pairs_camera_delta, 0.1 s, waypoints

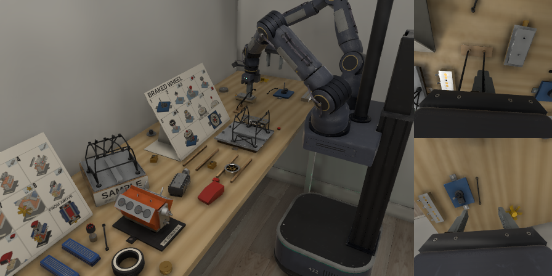R 378 -407 1896, 2 87 50, -73 -33 60, 70. L 213 -219 1702, 0 85 52, 53 -44 73, 3. Base. Camera 751, -3 -87 -50

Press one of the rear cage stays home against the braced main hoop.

R: position x=+0 y=+0 z=+0 rotation rx=+0.7 ry=+0.1 rz=+0.0 | L: position x=-1 y=-25 z=-15 rotation rx=-0.4 ry=-0.1 rz=+0.2 grip=-3 | base forward=+1 left=-1 turn_left=+0.0
